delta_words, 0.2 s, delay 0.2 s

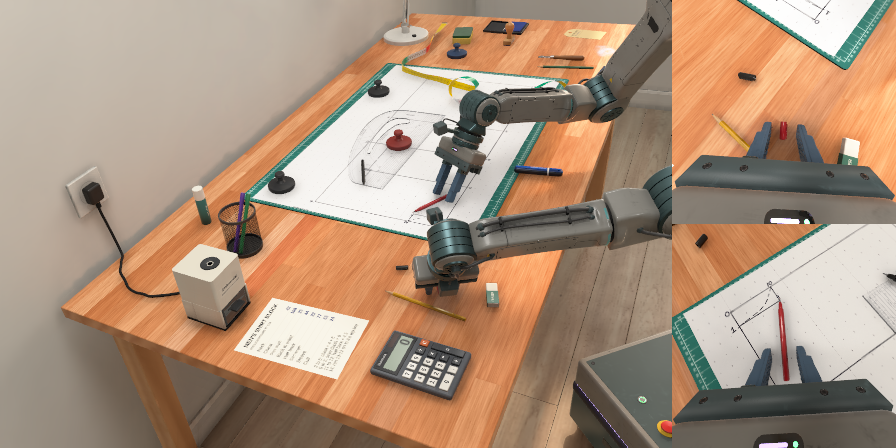R 165 812 1224, -42 87 -27, -53 0 85, 35. L 113 816 907, -3 87 50, 100 0 5, 35. Camera 832, -6 58 81, 99 11 0

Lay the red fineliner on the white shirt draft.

R right 3 up 30 away 3 tipaway 0 open 40 L left 1 up 30 near 5 tipaway 0 open 40
